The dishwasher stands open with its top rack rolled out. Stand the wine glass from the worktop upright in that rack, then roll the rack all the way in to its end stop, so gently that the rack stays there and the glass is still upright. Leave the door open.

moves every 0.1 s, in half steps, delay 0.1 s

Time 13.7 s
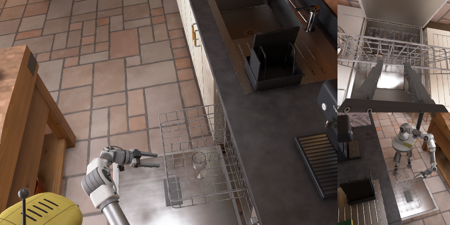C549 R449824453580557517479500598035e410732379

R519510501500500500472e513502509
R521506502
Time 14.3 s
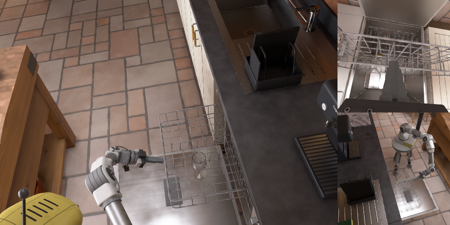C549 R455826454580557517479500598000e413732380

R543500505
R553500505
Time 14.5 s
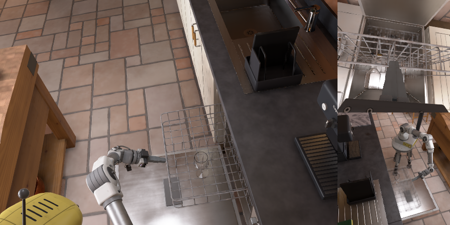C549 R458826454580557517479500598000e414731381

R563500507
R572500508
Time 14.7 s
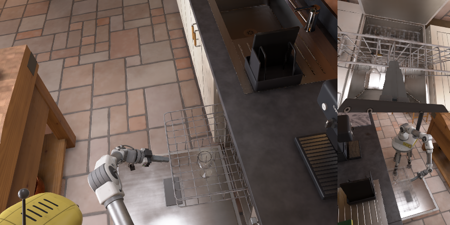C549 R464826455580557517479500598000e417730382

R576500509
R582500508
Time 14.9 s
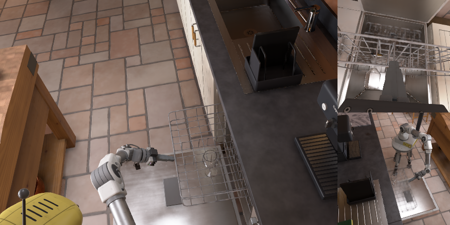C549 R471826456580557517479500598000e420730384

R584500509
R586500508500502500500
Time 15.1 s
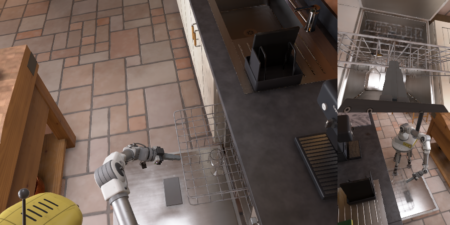C549 R477826456580557517479500598000e422730384

R586500508
R585500510
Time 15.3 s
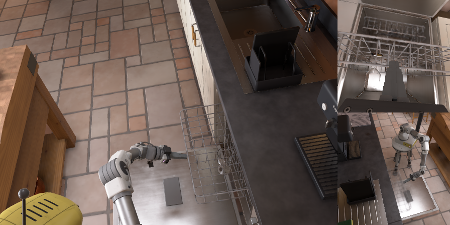C549 R488826457580558516480500598000e428730387

R585500510
R584500509
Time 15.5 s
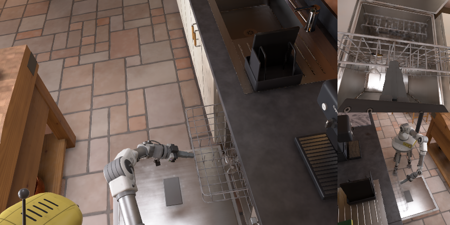C549 R494826458580558516480500598000e430730388

R586498508
R586498508
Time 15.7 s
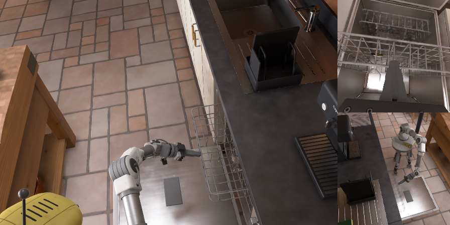C549 R503826459580557516480500598000e434731389

R586500508
R584500509
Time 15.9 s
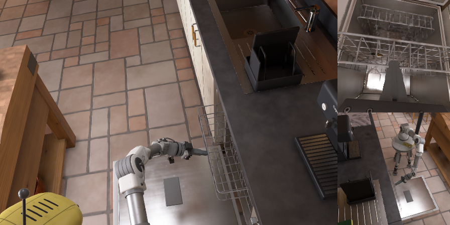C549 R513826460580558516480500598000e441732391

R584500509
R584500509
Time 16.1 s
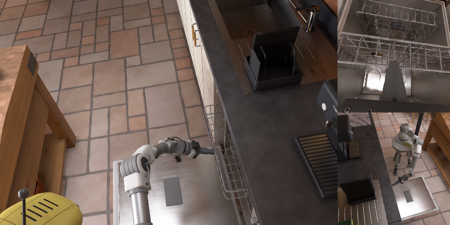C549 R520826461580557516480500598000e444733392

R584500509
R576500509
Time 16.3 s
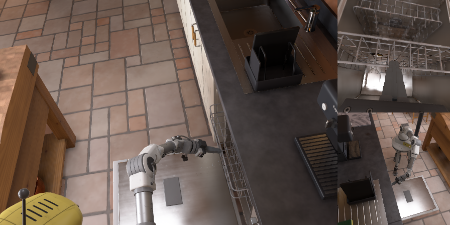C549 R528826462580558516480500598000e449734392

R569500509
R565500508
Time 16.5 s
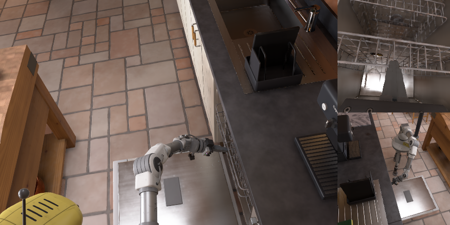C549 R537826463580557516480500598000e457737393

R560500505
R550500505
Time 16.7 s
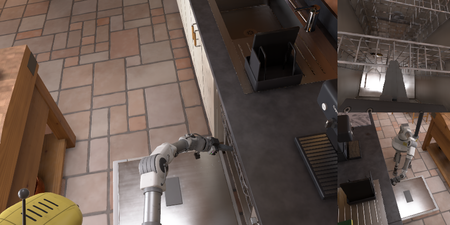C549 R544826464580557516480500598000e461739393

R544500503
R537500503
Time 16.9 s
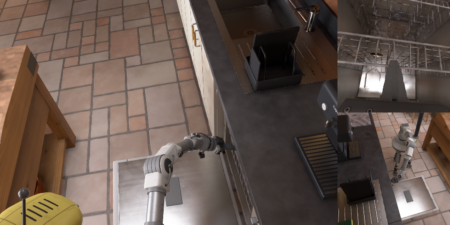C549 R548826465580557516480500598000e465740393

R528500502
R518500502
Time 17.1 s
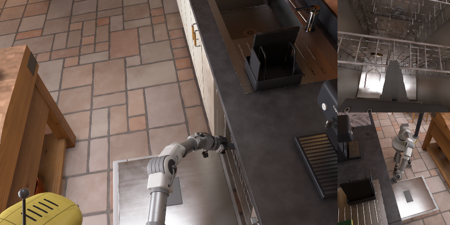C549 R552826465580557516480500598000e467741393

R511500502
hold
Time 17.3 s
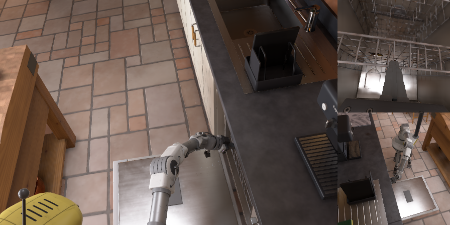C549 R553826465580557516480500598000e468741393

R502500501
hold
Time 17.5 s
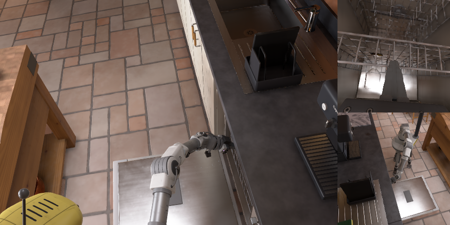C549 R554826465580557516480500598000e468742393

R500500500
hold
R503500499
R507500500
R512500501
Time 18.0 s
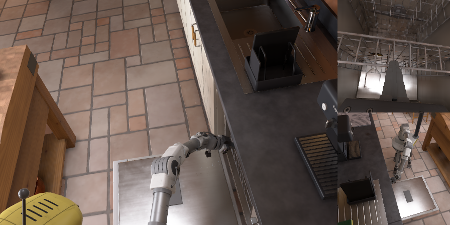C549 R554826465580557516480500598000e468742393

R513500502
R513500502
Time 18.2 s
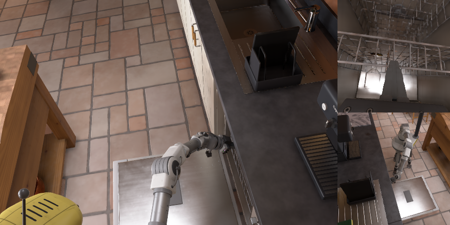C549 R555826465580557516480500598000e470742393

R513500502
R513500502
